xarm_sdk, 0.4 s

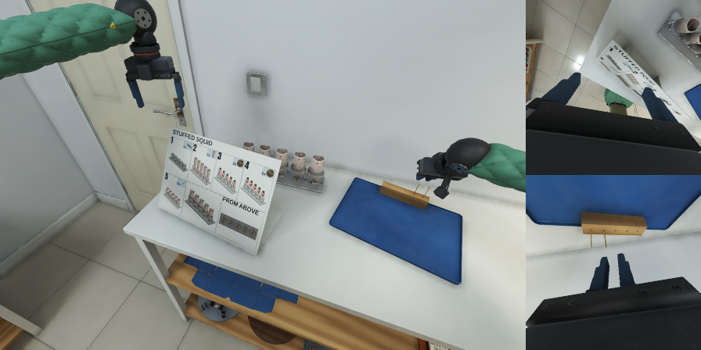R 736 -535 149, 58 -15 -80, 23 97 -1, 17. L 805 297 375, 0 0 -100, 0 -100 0, 110. Base. Camera 148 -2 638, 78 0 -63, 0 -100 0
right.set_servo_cartesian([736.2, -535.1, 149.2, -179.2, 36.6, 167.0])
right.set_gripper_position(132)
left.set_servo_cartesian([805.3, 297.2, 375.0, -179.9, 0.1, 0.0])
left.set_gripper_position(850)
base.move(0.0, 0.0, 0.0)

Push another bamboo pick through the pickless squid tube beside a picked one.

right.set_servo_cartesian([739.7, -555.7, 128.5, -180.3, 35.8, 165.4])
left.set_servo_cartesian([806.0, 297.3, 374.5, -179.9, 0.0, 0.0])
